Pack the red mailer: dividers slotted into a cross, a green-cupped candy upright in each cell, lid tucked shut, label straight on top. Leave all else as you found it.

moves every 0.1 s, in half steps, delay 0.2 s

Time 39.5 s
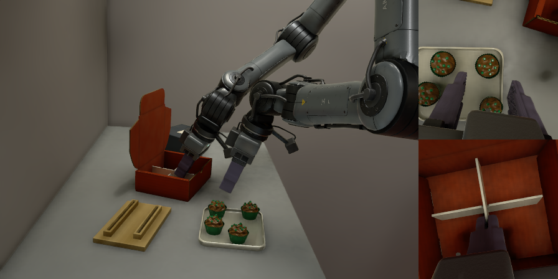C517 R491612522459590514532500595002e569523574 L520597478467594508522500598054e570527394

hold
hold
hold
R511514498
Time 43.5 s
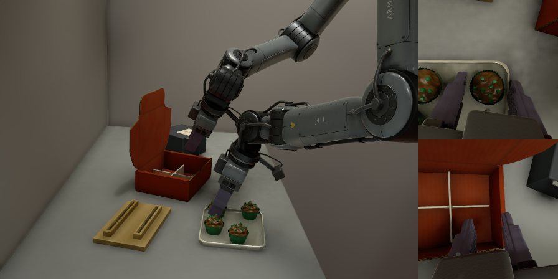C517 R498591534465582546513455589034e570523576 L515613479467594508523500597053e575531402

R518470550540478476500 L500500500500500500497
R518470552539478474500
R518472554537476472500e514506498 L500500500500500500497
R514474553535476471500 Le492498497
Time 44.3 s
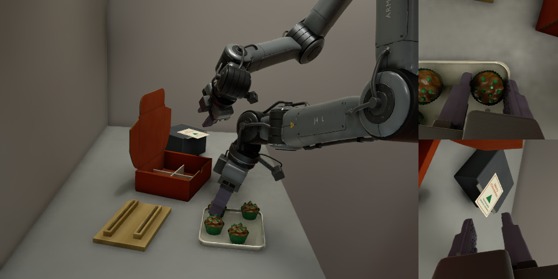C517 R505578557470560574459422547034e575525579 L515614479467594508523500597042e574530402

L500500498500500500497
L500500500
R500500500500500500500
R501500504497496495500 L500490500
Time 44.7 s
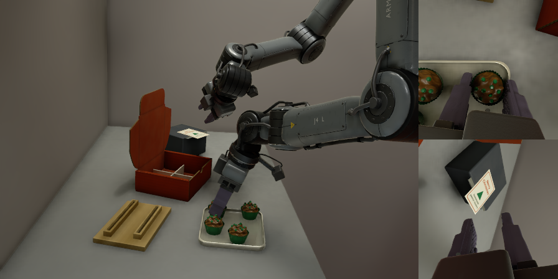C517 R505578558470560575455422544034e575525580 L515614479467594508523500597041e574530402

R505502509491492490500 L500478500
R508502513483484483500 L498464502
R511502520478478476500 L495452505
R513502522474474473500 L486448514
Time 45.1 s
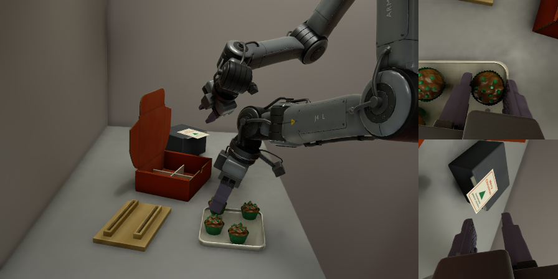C517 R506578560470567568447429546034e579525583 L515609479467594508523500597041e574530400

R512500524474472471500 L476452522
R510498528476468474500 L464462535
R507498530480466476500 L457474542
R506498535483462479500 L452486547500502500500
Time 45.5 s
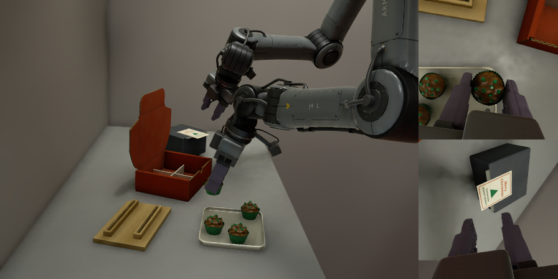C517 R509578565473584547424452544034e593529584 L510599484467594508523500597041e570531402

R504498537485458481500 L451494549500504500500
R499496542490456486500e529508484 L451498551500504500500
R495494546495456491500e527500508 L447500550500504502500
R488492549502454498500e521480558 L449500552500504500500
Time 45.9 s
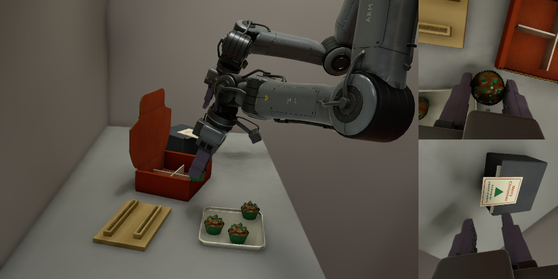C517 R510577573474592528408468521034e601532578 L499597495467594509525500597041e565534415

R484490546507454505500e515452608 L449500550500504500500
R482490548515456509500e514428636 L449500552500504500500
R485492544521460509500 L449500550500504500500
R487494540527472507500 L452500547500504500500
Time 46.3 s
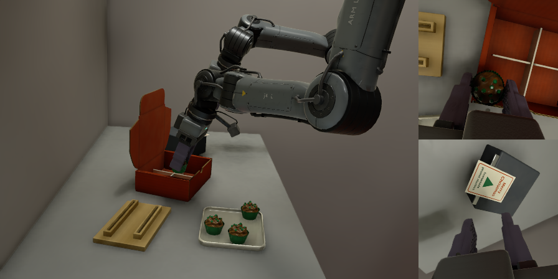C517 R507576584464590523407466487034e605523598 L488597506467594509528500596041e558536428

R490494539533486499500 L456500544500504500500
R492496535536500490500 L467498531
R494496536539510484500 L479498519502502500500
R497494530539516482500 L491500507
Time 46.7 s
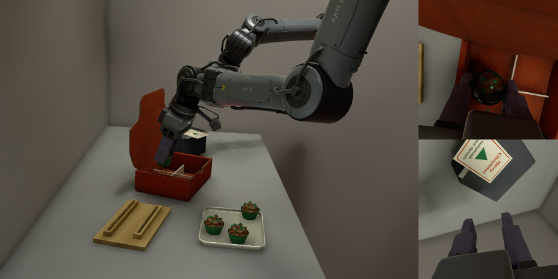C517 R504574593462584539409473468034e602514609 L478597516468594510530500595041e551534439

R499492530540518480500
R499492530540520480500
R497492528535520481500
R499492520527514486500 L500500500
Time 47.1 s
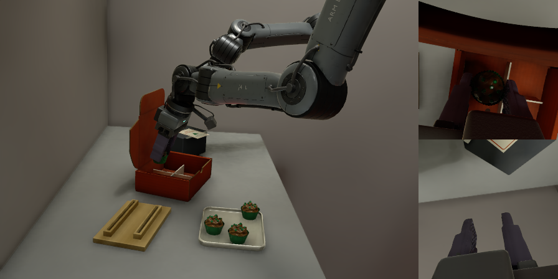C517 R504573600480572567403496476034e590517602 L477597517468594511531500595041e551534441

R500496512518508491500
R501498506509504495500
hold
hold
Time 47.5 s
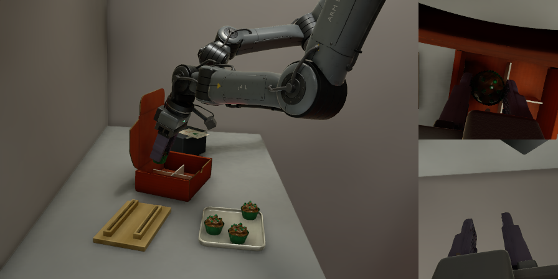C517 R504572603491562578402506483034e583518599 L477597517468594511531500595041e551534441

hold
L498514500
L496530499
L496546499
L496558499500498502500
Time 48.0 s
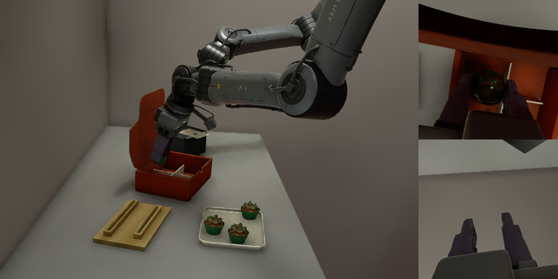C517 R503572603491562578402506483034e583518599 L477599517468594511531500595041e551534442

L498556500
L502546502500500500500
L502530500
L500514500500500500507
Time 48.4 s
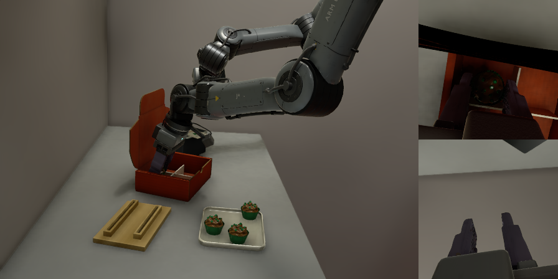C517 R504572603491562578402506483034e583518599 L476611517467594510530500595041e550533445

L498504500
hold
hold
hold
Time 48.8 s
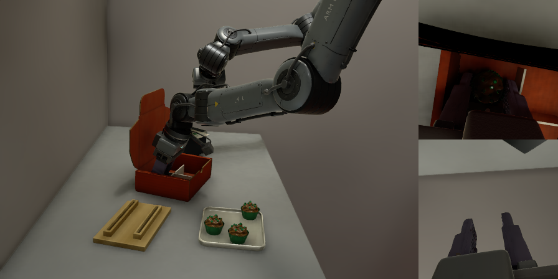C517 R503572603491562578402506483034e583518599 L476614517467594510530500595042e550533446

hold
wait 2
L500492500
L500478500
L500458500
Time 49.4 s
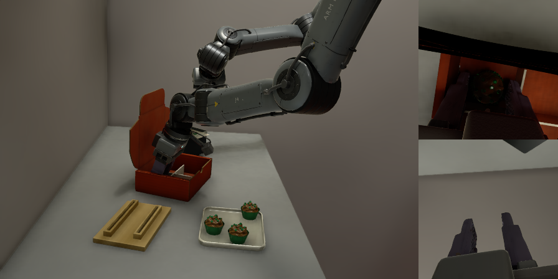C517 R503572603491562578402506483034e583518599 L476613517467594510530500595048e550533445

L502442498500500500506
L516440490
L533446481
L556466467500498500500
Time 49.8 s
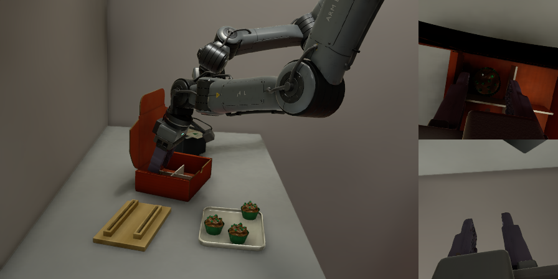C517 R503572603491562578402506483034e583518599 L477602516467594511530500595048e551534441

L572486455500496500500
L583498449498496500500
L586502447498496500500
L586502447500496500500
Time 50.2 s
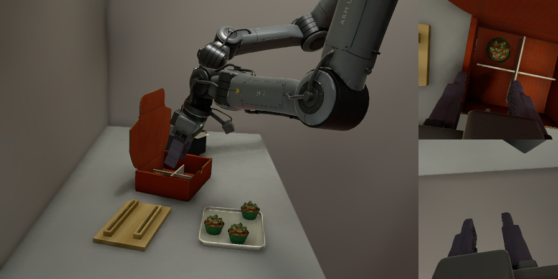C517 R504572603491562578402506483034e583518599 L492597507467594510528500596054e559536426

L586502447
L587502449500496498500
L585502449e488474425
L585500449500496500500e471470430
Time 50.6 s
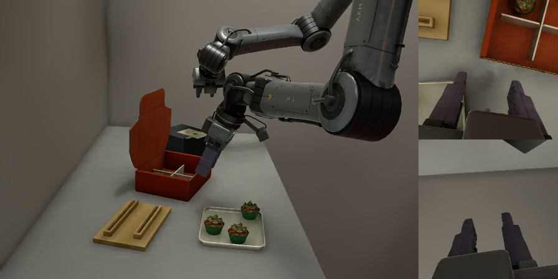C517 R504572603491562578402506483034e583518599 L512597495467594509526500597054e563533409

L584500447
L583502453500496500500
L576502456
L554500464498498500500
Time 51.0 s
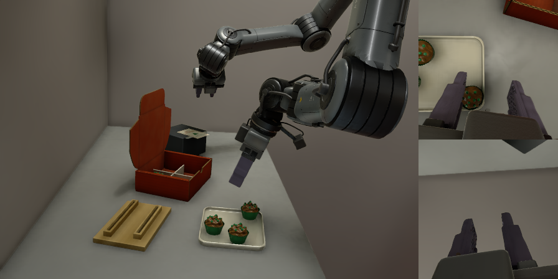C517 R504572603491562578402506483034e583518599 L531597484467594508523500597054e555526396

L536500476
L518502491
hold
L500500500
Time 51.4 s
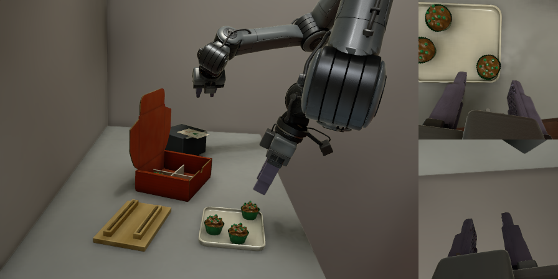C517 R503572603491562578402506483034e583518599 L539597478466594507522500598054e550524395

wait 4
L500500502
L499500504
hold
hold
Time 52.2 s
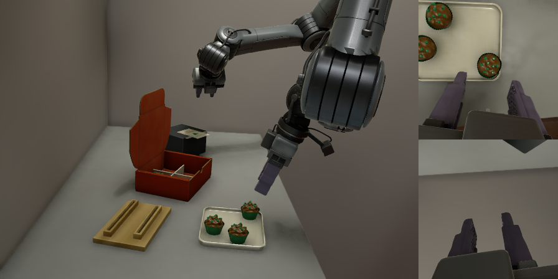C517 R503572603491562578402506483034e583518599 L539597479467594507522500598054e549524395

hold
L494510501
L485524504
L481542505
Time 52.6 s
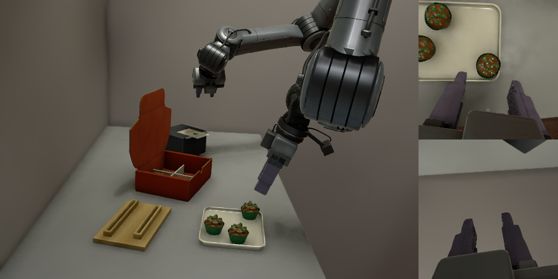C517 R503572603491562578402506483034e583518599 L539598479467594507522500598054e551524395

L479552507
L483552503
L492546501
L498532500
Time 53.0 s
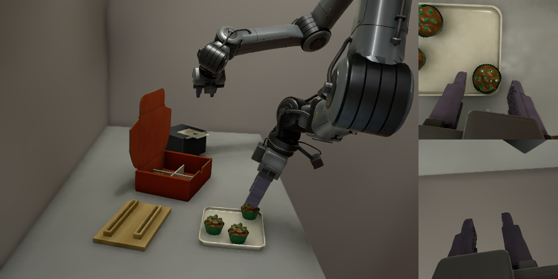C517 R503572603491562578402506483034e583518599 L535608480467594507522501598054e560526395

L500520500
hold
L500502500
L500500500
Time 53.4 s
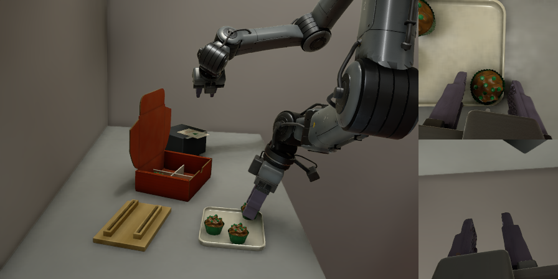C517 R503572603491562578402506483034e583518599 L534614480467594507522500598054e562527396

L500500500500500500497
hold
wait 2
L500500500500500500497
L500500500500500500497
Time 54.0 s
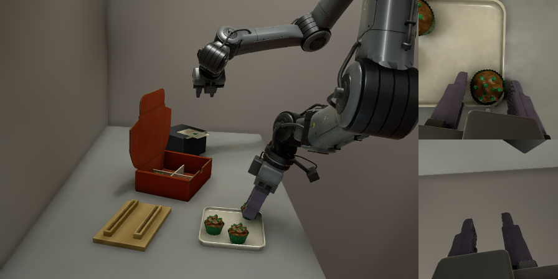C517 R503572603491562578402506483034e583518599 L534614480467594507522500598051e563527396

L500500500500500500497
L500500500500500500497
L500500500500500500497
L500500500500500500497
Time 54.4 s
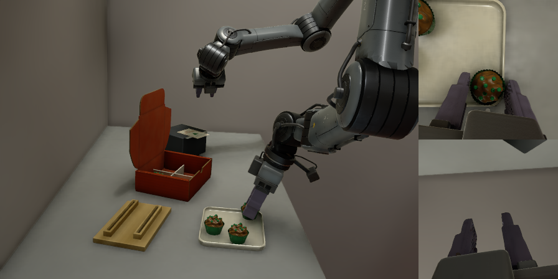C517 R503572603491562578402506483034e583518599 L534614480467594507522500598045e563527396

L500500500500500500497
hold
L500500500500500500497
hold
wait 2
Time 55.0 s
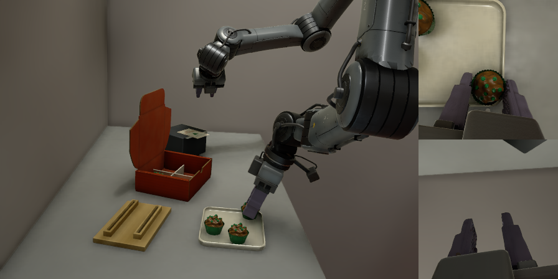C517 R503572603491562578402506483034e583518599 L534614480467594507522500598040e563527396

L500486500500500500497
L498470502e483494491
L490454509e475494494
L481440519e469496503
L463442539e472504522
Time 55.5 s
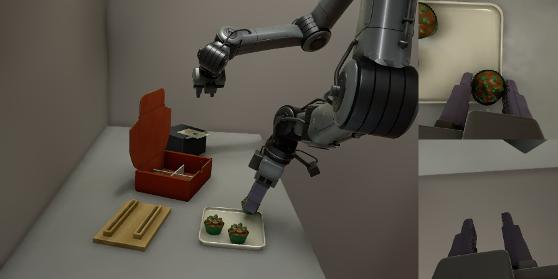C517 R503572603491562578402506483034e583518599 L533607481467594507522500598040e559526395

L446454556e481516540
L436472571500502500500e497526556
L431486576e507530570
L429496577500504500500e509528579
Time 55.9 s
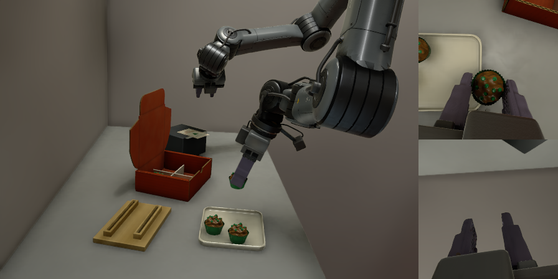C517 R503572603491562578402506483034e583518599 L523597492467594508523500597040e556529403

L427500577500504500500
L427500577500504500500
L427498577502504500500
L428500579502504500500
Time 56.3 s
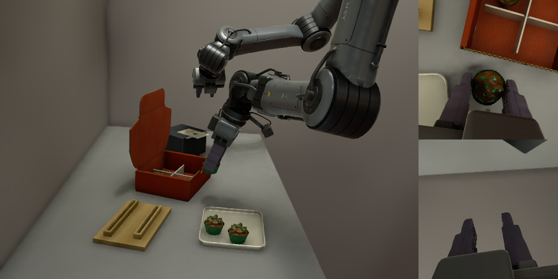C517 R504572603491562578402506483034e583518599 L506597509467594508525501597040e556535422

L429500577500504500500
L429498575500506502500
L436498569
L453500551502502500500
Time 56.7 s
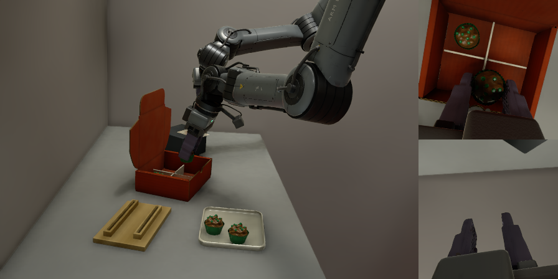C517 R503572603491562578402506483034e583518599 L490597527467594509529500596040e550534443

L470500532
L486500514500502500500
hold
hold
